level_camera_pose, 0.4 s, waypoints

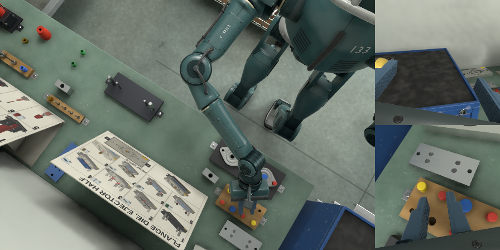R 184 1038 -85, 4 74 -67, -100 1 -5, 25. L 598 785 -62, -65 7 -75, -72 25 65, 110. Base. Camera 1902, 0 98 18, 100 0 0
R546759229504574433400501495025 L650696235435507425428525565110 B500500500

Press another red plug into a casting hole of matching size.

R544760226503574433400501497025
